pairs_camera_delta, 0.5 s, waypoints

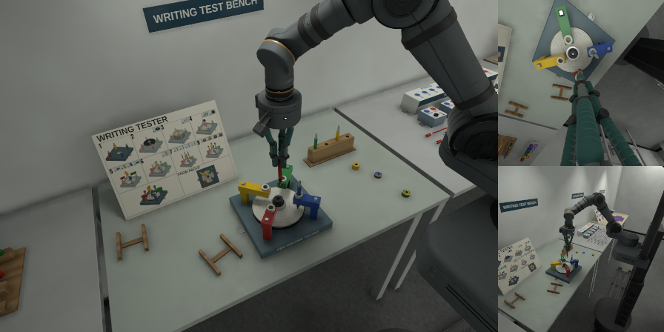R 84 -12 808, 7 75 66, 98 -17 8, 11. Base. Camera 786, -7 -75 -66

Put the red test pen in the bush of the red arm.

position x=-28 y=+52 z=-16 rotation rx=-0.2 ry=-0.1 rz=+0.0 grip=-3 | base forward=+0 left=+0 turn_left=+0.0
